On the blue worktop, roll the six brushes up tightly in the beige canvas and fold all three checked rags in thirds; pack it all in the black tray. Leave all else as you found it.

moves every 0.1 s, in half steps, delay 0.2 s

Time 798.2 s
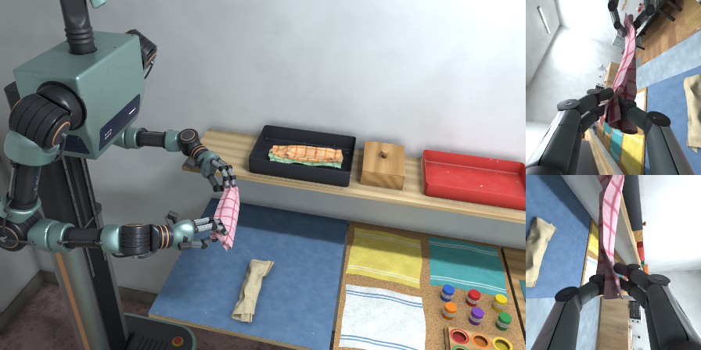C534 R477710490582533547536407502000t500492644i512508646m488508646e352698477 L479706538558520421461592495000t500506644i512493646m488492646e367693600

R536488507495488507500 L517500506499490519500
R535486508495490507500 L516498507501490518500
R533488509494490506500 L516500507502490520500
R535490508494488506500 L517500506502490520500
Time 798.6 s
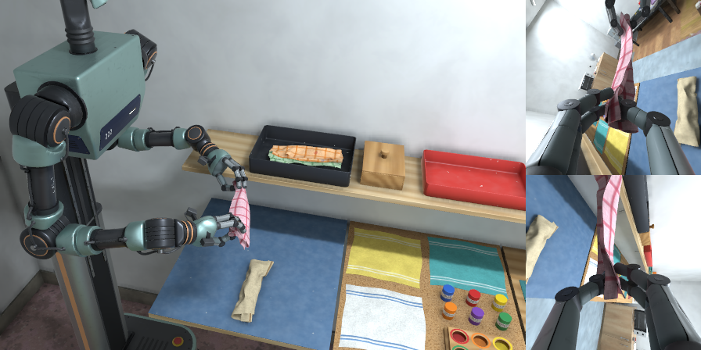C534 R487708491576540552542410509000t500492644i512508646m488509646e367702477 L485707539560530426448585492000t500506644i512493646m488492646e372696598

R536490509494488506500 L516500507502490520500
R536490509494488506500 L516500507502490520500
R532492511494488506500 L514500508504492519500
R531492514496486505500 L512498509504492519500
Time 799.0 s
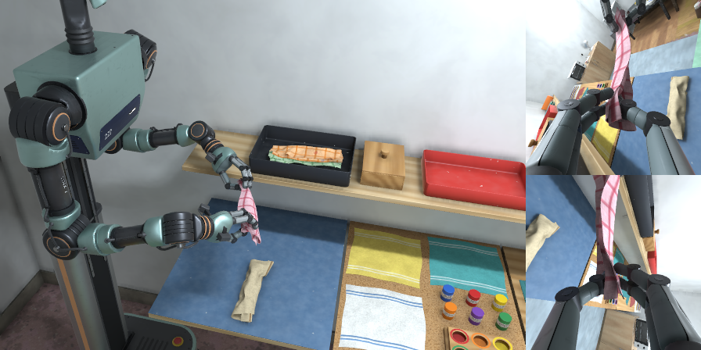C534 R495706493569546556545412516000t500493644i512508646m488509646e380703477 L489707541560540431436576489000t500506644i512493646m488492646e377698596

R531492514495488503500 L512498509501490518500
R533492513495488503500 L512498509501490518500
R533492513497488502500 L514496508503492517500
R530494512498488504500 L512496509503492517500
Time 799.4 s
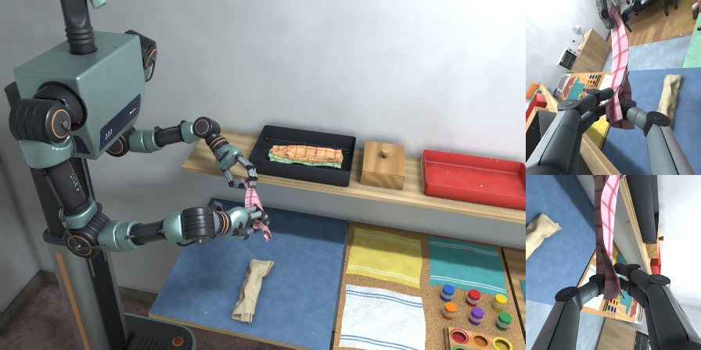C534 R502705496562550561545414524000t500492644i512508646m488509646e393701479 L492708543558549436427567485000t500506644i512493646m488492646e383699594

R531494514498488504500 L511496507501490518500
R532492516497488502500 L512494509501490518500
R542484520497486502500 L516486512501488522500
R550478526496484505500 L520478514501486525500
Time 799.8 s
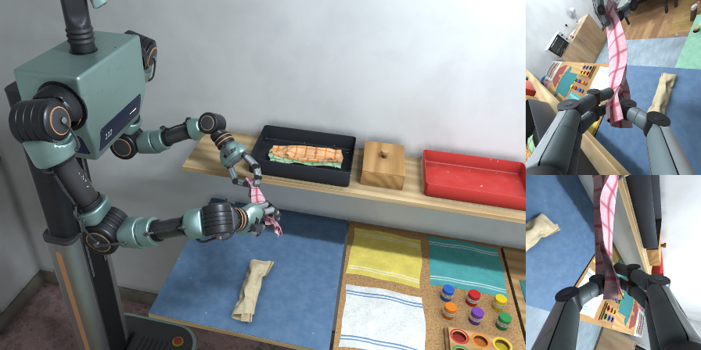C534 R510704499555552565545416530000t500492644i512508646m488509646e404698479 L495707544555558440420557481000t500506644i512493646m488492646e390701593

R555472531496482505500 L521472516501484525500
R551468533498484504500 L519468517501482525500
R545464529499486503500 L515464514499484522500
R538466529499486503500 L512464514498486520500
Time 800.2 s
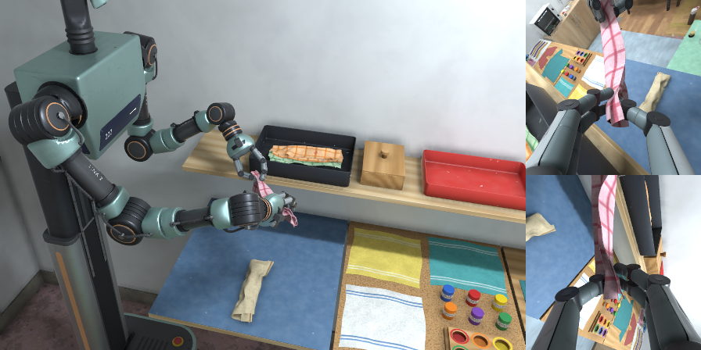C534 R521699506544556570543418537000t500492644i512508646m488509646e421690481 L500702548550568447413541471000t500506644i512493646m488492646e404703593

R535464528498486501500 L510464513497486518500
R533466529498488501500 L508464514497486515500
R529468527499490503500 L507466512497488515500
R526470524499490503500 L508468509496488514500
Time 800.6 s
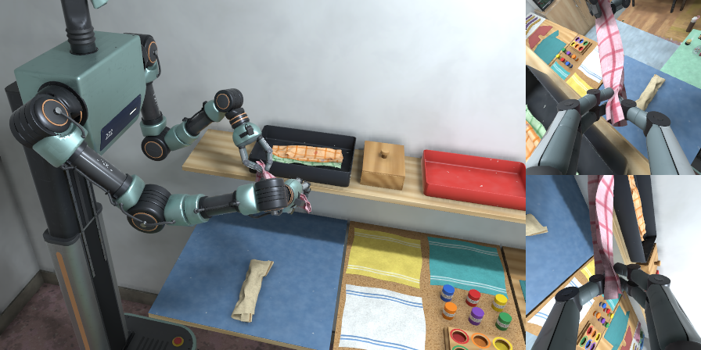C534 R530692512536557574541419542000t500492644i512508646m488508646e433680482 L503695551546574451413528461000t500506644i512493646m488492646e416702595

R523472524499492503500 L507472508497490511500
R520472523501492502500 L503472510497490511500
R517474520501492502500 L503472510497490511500
R514476520500494500500 L502474508498492508500
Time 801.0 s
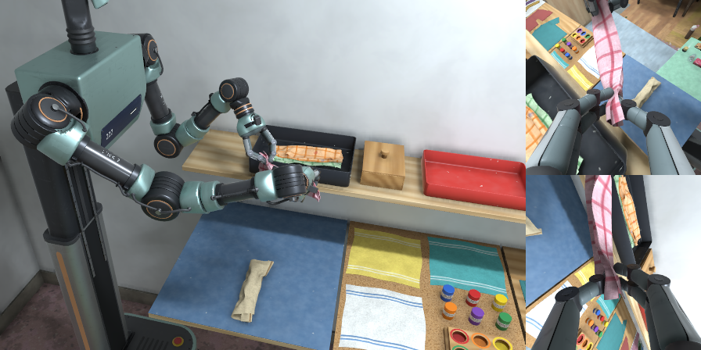C534 R535687518529558576539420545000t500492644i512508646m488508646e441671482 L505689553543577452414519453000t500506644i512493646m488492646e426700598

R513478518500494500500 L501476506498492508500
R512482516501494502500 L500478507497492506500
R512480516501496502500 L501478506497494506500
R509482516501496502500 L501480506497494506500
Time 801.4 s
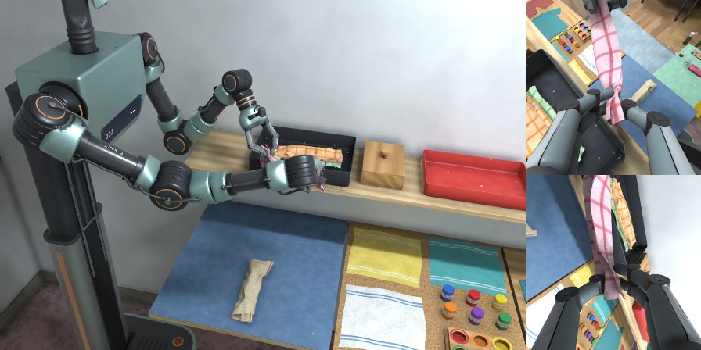C534 R539682522525558578538420547000t500492644i512508646m488508646e446664483 L506684555541579454416512447000t500506644i512493646m488492646e432698600

R509482516503496501500 L501482506499494505500
R506484515502496499500 L499484505499494505500
R502490508500496500500 L498488504
hold
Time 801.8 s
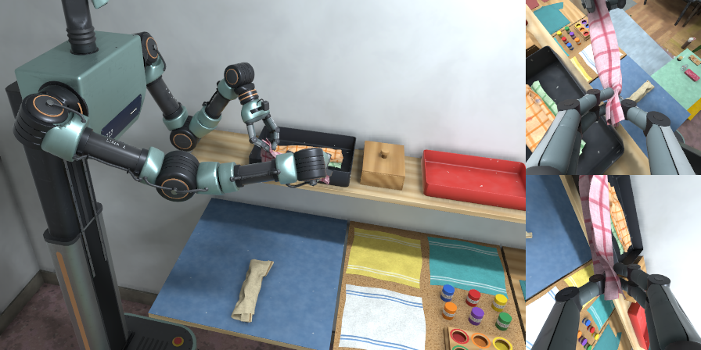C534 R542679526522557579537420547000t500492644i512508646m488508646e449657483 L506681556539580454418508443000t500506644i512493646m488492646e437696602

hold
hold
hold
R495496499
R492496498 L496498498
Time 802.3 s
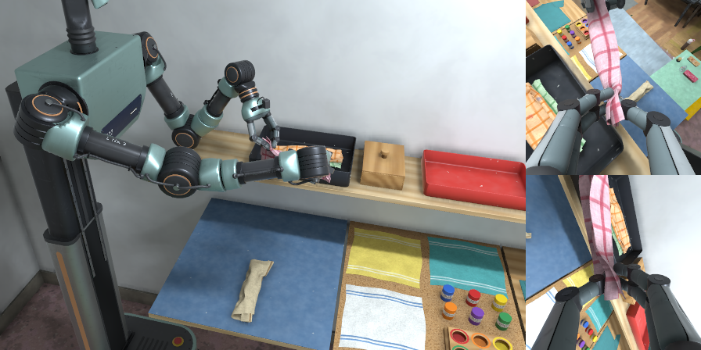C534 R542679526521557579537420548000t500492644i512508646m488508646e450656483 L506680557539580454418507443000t500506644i512493646m488492646e438695603

R490496499 L495496499
L495496499
hold
hold
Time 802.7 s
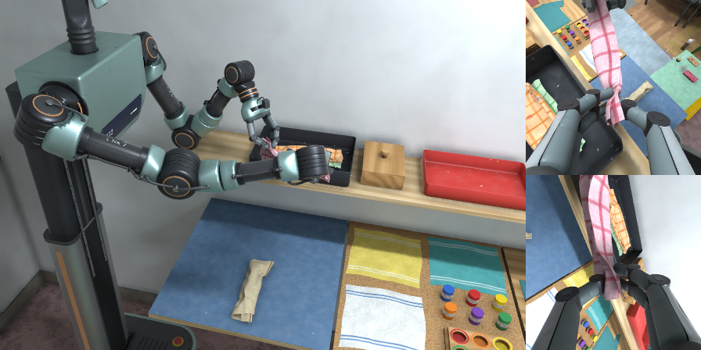C534 R541678526521557579537420548000t500492644i512508646m488508646e450657483 L506680556539580454418507443000t500506644i512493646m488492646e437695602

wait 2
B503499507
B510497521
B518495536
B525493549
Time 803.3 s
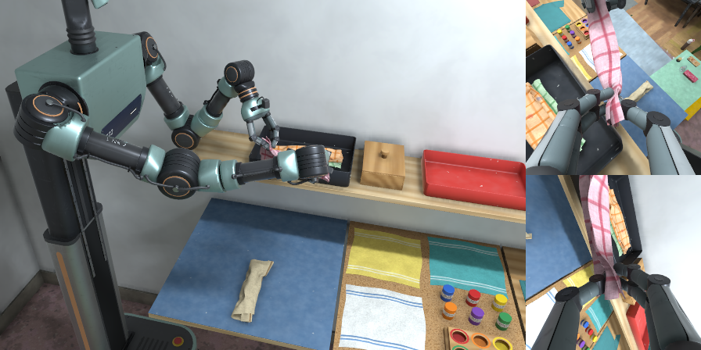C534 R542678528520557580536420548000t500492644i512508646m488508646e453657484 L506680558540580455419507441000t500506644i512493646m488492646e437695603

B530492560
B533491568
B534491569
B534491571
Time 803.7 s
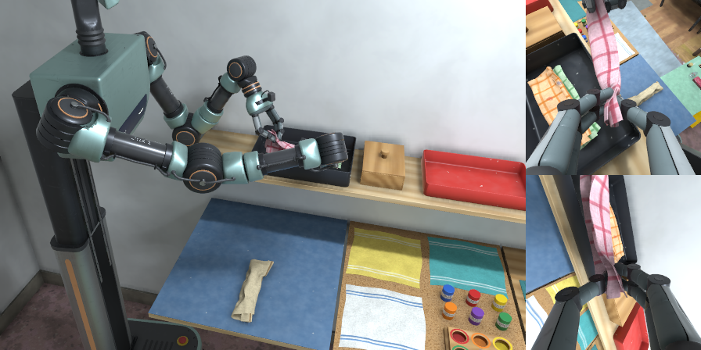C534 R553679549507557582528420553000t500492644i512508646m488508646e473656493 L513680573546580462429507430000t500506644i512493646m488492646e438695607

B531492564
B527493558
B522494545
B515496532
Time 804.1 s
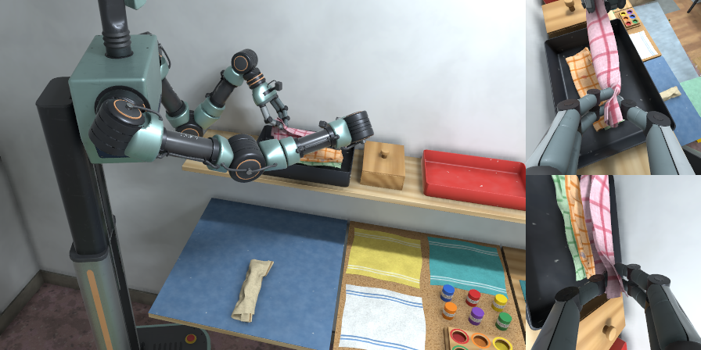C534 R561679579490557582517420558000t500492644i512508646m488508646e493657507 L517680594553580472445507417000t500506644i512493646m488492646e436695612

B508498517
hold
hold
hold
